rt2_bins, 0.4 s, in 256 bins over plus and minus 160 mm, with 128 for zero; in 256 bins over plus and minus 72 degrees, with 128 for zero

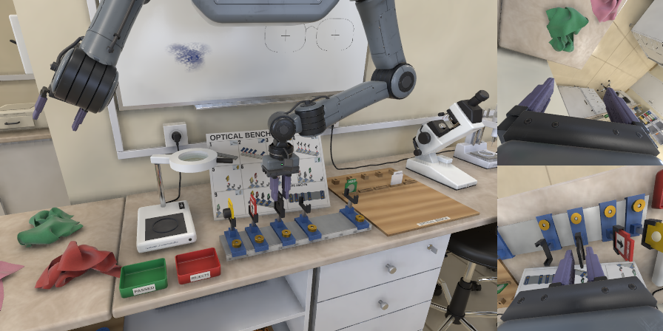R -6 -55 141, 0 0 -100, -15 99 0, 24. L 191 592 351, 0 57 -82, -48 72 50, 94. Base. Camera -766 142 562, 91 -13 -39, -14 -99 -2

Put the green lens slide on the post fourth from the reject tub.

0 140 108 157 128 128 115 189 128 128 128 128 128 128 0 128 128 128
